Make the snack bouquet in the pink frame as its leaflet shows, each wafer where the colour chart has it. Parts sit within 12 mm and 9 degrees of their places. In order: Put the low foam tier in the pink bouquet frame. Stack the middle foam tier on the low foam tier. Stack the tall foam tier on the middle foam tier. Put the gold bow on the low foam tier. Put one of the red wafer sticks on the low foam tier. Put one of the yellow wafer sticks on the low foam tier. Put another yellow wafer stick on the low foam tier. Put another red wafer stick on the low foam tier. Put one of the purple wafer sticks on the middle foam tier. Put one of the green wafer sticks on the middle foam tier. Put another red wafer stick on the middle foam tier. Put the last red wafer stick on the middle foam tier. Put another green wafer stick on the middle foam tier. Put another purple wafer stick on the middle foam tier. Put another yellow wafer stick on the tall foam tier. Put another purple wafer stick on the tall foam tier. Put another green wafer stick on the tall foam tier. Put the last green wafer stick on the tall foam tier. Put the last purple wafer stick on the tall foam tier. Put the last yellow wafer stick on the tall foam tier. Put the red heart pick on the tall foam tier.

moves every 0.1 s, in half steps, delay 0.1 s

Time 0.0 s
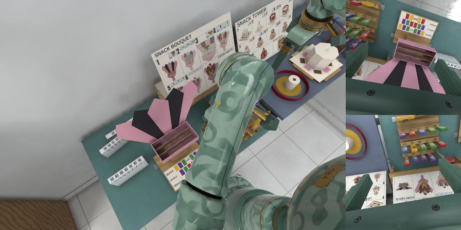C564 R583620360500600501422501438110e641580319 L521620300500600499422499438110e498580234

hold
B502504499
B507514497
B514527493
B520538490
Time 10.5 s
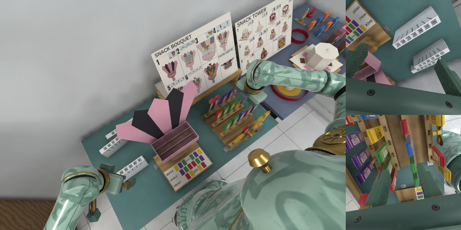C564 R561677348500600500557500418044e632631333 L439661272504598520403499524110e413627196

Re500516515 Le488518510
Re499516515 L499502498e488518510
Re498514513 Le490516509
Re499512511 Le492514509
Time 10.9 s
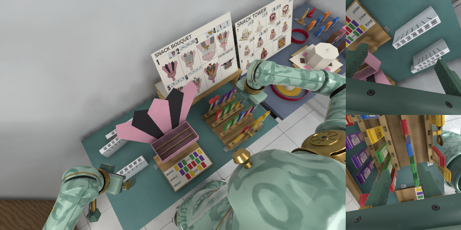C564 R561677348500600500557500418044e632634336 L439661272504598520403499524110e410630198

Re499512509 Le492512509
R500502500e498510507 Le494510508
Re498510507 Le494508506
hold
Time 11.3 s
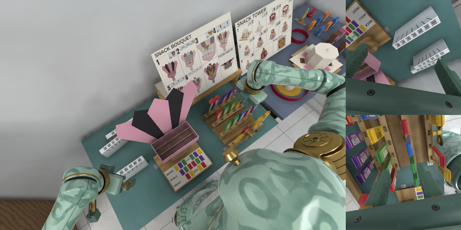C564 R561677348500600500557500418044e632637338 L439662272504598520403500524110e408633199

Re499508504 Le495508506
Re497508505 Le495508506
L500504500
R500500500e499504503 Le497504503
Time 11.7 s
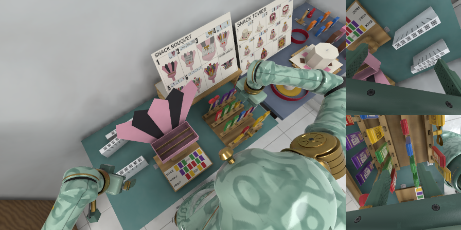C564 R561677348500600500557500418044e631638339 L439662272505598520403500524110e407635201

hold
hold
hold
L502500499
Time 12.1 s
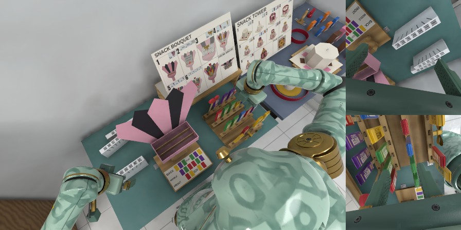C564 R561677348500600500557500418044e631639340 L439662272505598520403500524110e407635201

hold
hold
hold
R502498499e499502503 L499498498e497504503
Re499506504 Le495506506
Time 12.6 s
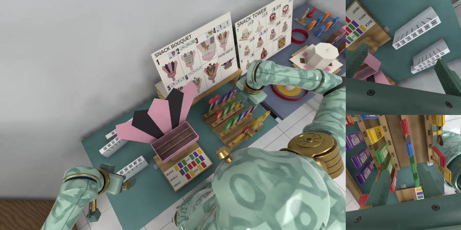C564 R561677348500600500557500418044e631639340 L439662272505598520403500524110e407635201

R500498500e498510507 L500498500e494508508
Re497512509 Le493510511
Re495516512 Le490512514
Re495518512 Le490514514
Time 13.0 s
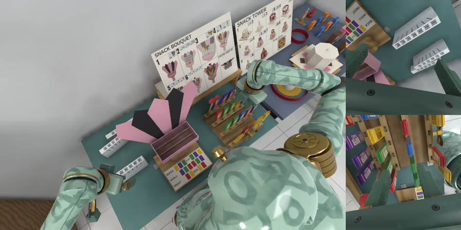C564 R561677348500600500557500418044e631641341 L439661272505598520403500524110e405637203

R500500500e495518512 L500500500e492514513
Re495516510 Le493512511
Re494514508 L499502498e494510508
R500502500 Le495508506
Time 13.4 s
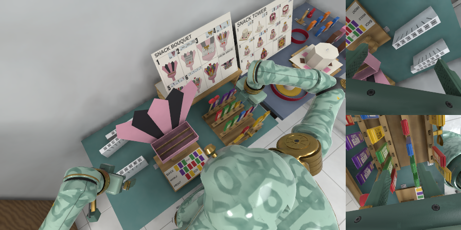C564 R561677348500600500557500418044e630645344 L439662272505598520403500525110e403640205

hold
hold
R501498497
hold
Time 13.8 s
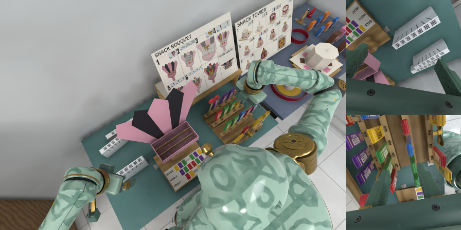C564 R561677348500600500557500418044e630646344 L439662272505598520403500525110e403641206

hold
hold
Le502484493
Le503468484
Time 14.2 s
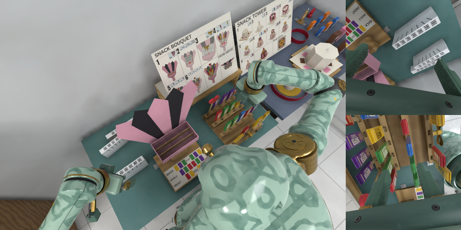C564 R561677348500600500557500418044e630646344 L439662272505598520403500525110e403641206

Le505464482
L502500499500500500500e504464480
R500500500 Le505466482
L499498498e505470482
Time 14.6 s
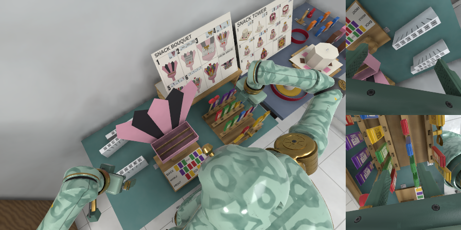C564 R561677348500600500557500418044e630646344 L439662272505598520403500524110e404633202

Le506470486
Le507468487
Re502496499 Le508468487
Le509470489
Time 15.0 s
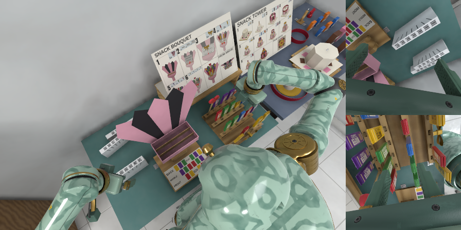C564 R561677348500600500557500418044e630646344 L439662272505598520403500524110e405627199

Le509472489
hold
hold
hold
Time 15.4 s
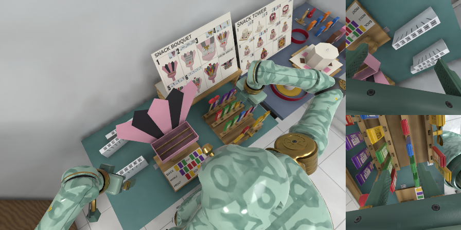C564 R561677348500600500557500418044e630645344 L439662272505598520403500524110e406621197

L489516518500506500460
L479532538500514500460
L469546554500520500460
L464552564500522500478
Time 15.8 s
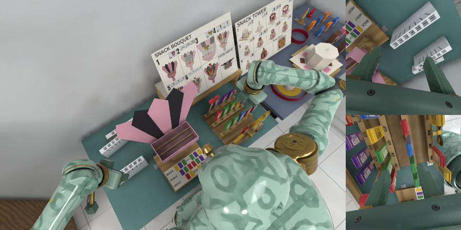C564 R561677348500600500557500418044e630645344 L436666277506598519405500531065e406622200

L461556569500524500500
L461558569501524502500e493516557
L461558569501524502500
L459556570503524501500
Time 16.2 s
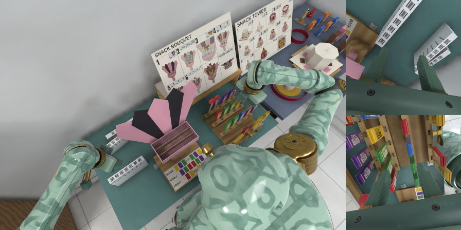C564 R561677348500600500557500418044e630645344 L427679292510598517412501548048e403626212

L459558570503524501500
L459558570501524502500
L460558571501524502500
L462556571503524501500
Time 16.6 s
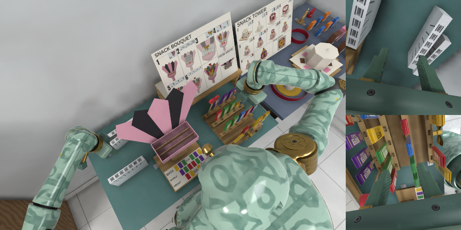C564 R561677348500600500557500418044e630645344 L418692307512598514422501563048e403632226

L461556569503524501500
L459556570501524502500
L459556570501520502500
L462552566503516501500
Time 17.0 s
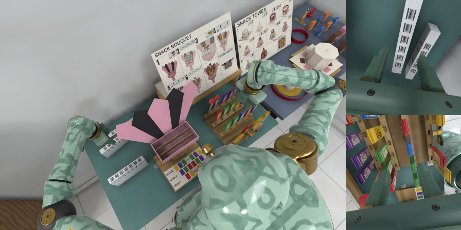C564 R561677348500600500557500418044e630645344 L409704322515598511435501576048e407641243

L467544556503510501500
L474532544
L485518526
hold
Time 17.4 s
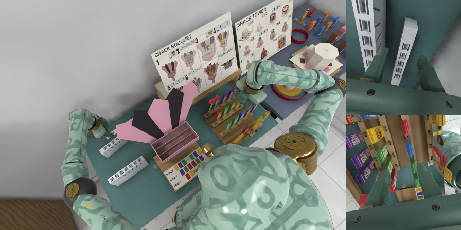C564 R561677348500600500557500418044e630645344 L403713333516598511440501580048e416648259

hold
hold
hold
hold
L499496498
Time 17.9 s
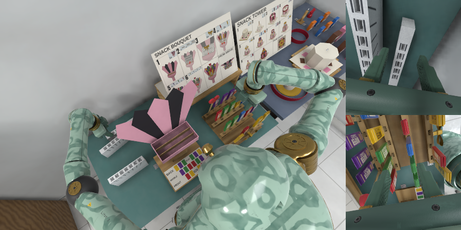C564 R561677348500600500557500418044e630645344 L403714334515598511440500580048e417649260

hold
hold
hold
L502518499
L501538497
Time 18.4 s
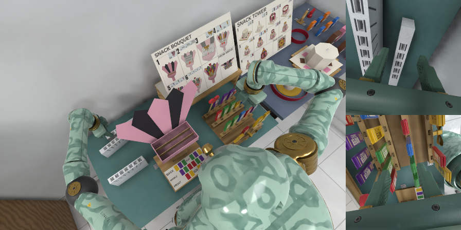C564 R561677348500600500557500418044e630645344 L402713334515598511440500580048e417649260

L501548497
L499548498
L502540499
L501530497
